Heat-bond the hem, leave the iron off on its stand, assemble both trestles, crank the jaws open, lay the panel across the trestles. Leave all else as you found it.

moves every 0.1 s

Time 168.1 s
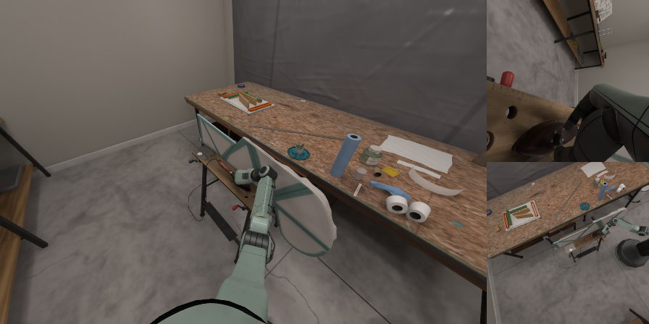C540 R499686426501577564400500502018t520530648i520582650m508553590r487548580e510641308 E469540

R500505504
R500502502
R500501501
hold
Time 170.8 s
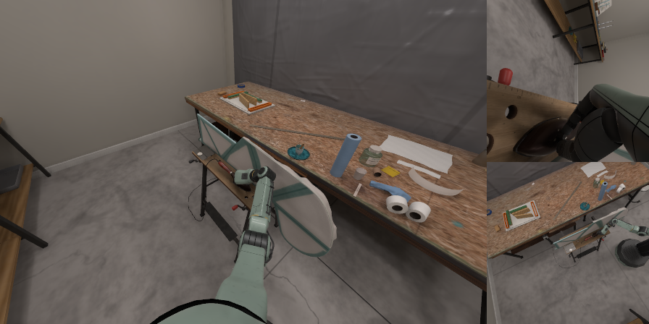C540 R499688427506577563400499509002t519540648i522570650m508553578r487550569e509642308 E469540

R498500500499515501500
R498500500498517501500r499502499
R498500501498518501500
R498499501499518501500
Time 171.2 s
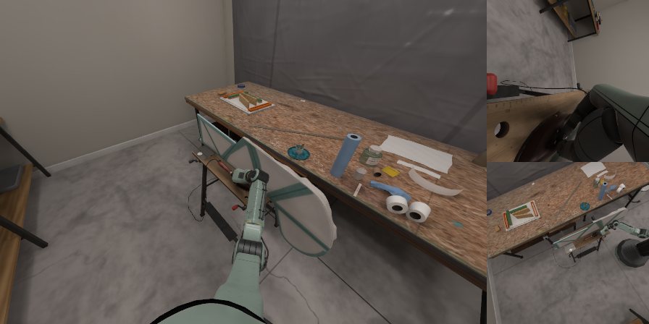C540 R499688427520579558406498535002t519540648i522570650m508554576r486552568e505647303 E469540

R498499501499517501500
R498499501499517501500
R498500501499518501500
R498500501500518502500
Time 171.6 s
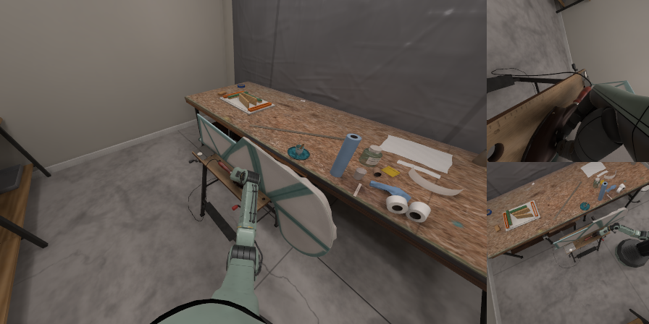C540 R499688427533581549419497559002t519540648i522570650m508554576r486552568e500650300 E469540

R498499501500517502500t503509497
R498499501499517501500
R498499501499518501500
R498499501500518502500
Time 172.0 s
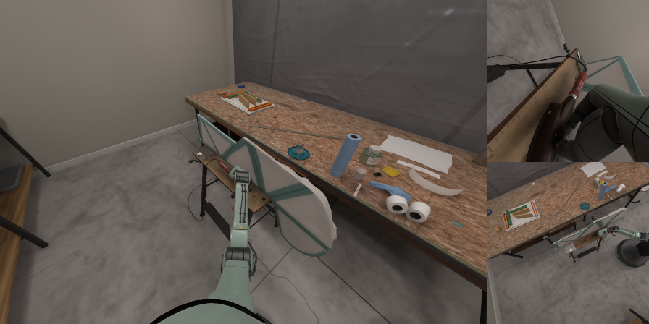C540 R499688427542582538438496578002t519541648i522570650m508554576r486552568e496651299 E469540

R499499501500517502500
R499499501500517502500
R499500502500517501500
R498500502500518501500
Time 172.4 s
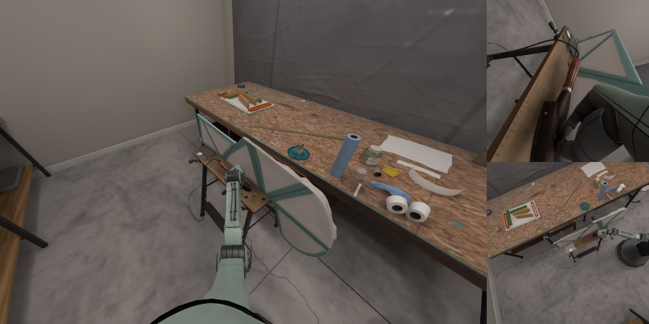C540 R499688428548584526460494592002t519541648i522570650m508554576r486552568e492650301 E469540

R498499502501518502500
R499499502501517502500
R499500502500517502500
R499500502500517501500
